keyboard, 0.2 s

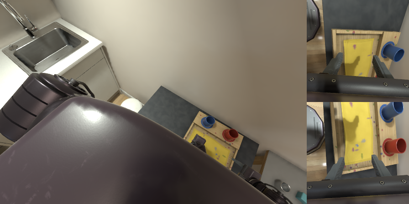R 400 723 -3, -8 84 54, 52 -42 74, 63. L 229 727 119, 25 90 35, 52 -43 74, 69. Base. Camera 841, 0 89 46, 100 0 0

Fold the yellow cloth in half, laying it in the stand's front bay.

R> d3 r24 w4 k2 j1 z35 L> d3 r24 w4 k2 j1 z33
